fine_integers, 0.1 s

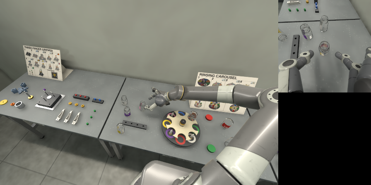R 572 245 117, 12 68 -72, 99 -15 3, 69, tips 0 -47 176, 30 125 157, 0 45 178, -30 123 159. Base. Camera 16 176 855, 64 17 -75, 25 -97 0
57195,24534,11731,-19236,-16713,-7977,6909,0,-4737,17556,3034,12469,15680,0,4502,17786,-3034,12263,15890,0,0,0

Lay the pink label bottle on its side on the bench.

57244,24771,11135,-18986,-16643,-8119,6992,0,-4812,17549,3034,12476,15673,0,4535,17790,-3034,12517,15644,2,1,-1
